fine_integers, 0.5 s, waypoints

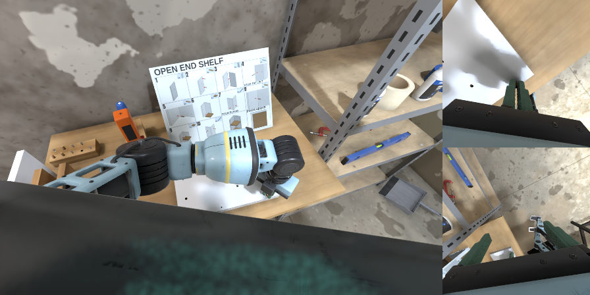R 359 -426 321, 0 -1 -100, -96 -27 0, 110. L 377 -95 38, 0 0 -100, -49 -87 -1, 6. Base. Head 9 53. Camera 95 11 627, 59 9 -80, 15 -99 0
35926,-42620,32097,24955,-18944,67,11000,37695,-9456,3824,-30335,7964,-37,610,0,0,0,1488,9293

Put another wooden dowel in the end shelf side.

35919,-42667,32054,24984,-19011,-39,11000,37759,-9455,3918,-30377,7760,-9,2410,34,-1,-2,1490,9291
